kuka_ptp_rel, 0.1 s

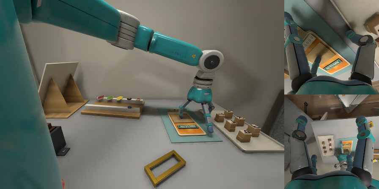R joints 103 33 -68 92 105 -97 -8, 417 -32 1058, 0 0 -100, 0 100 0, 126, tips 0 -73 123, 72 0 123, 0 72 123, -72 0 123. L joints 82 44 -88 79 -92 73 14, 541 215 821, 4 5 -100, 78 -62 0, 87, tips 0 49 123, 93 0 111, 0 -51 123, -96 0 108. Torso joints 407. Head 49 19. Camera 137 70 1042, 62 72 -33, 76 -65 0

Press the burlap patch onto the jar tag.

L: GRIP(86.0)
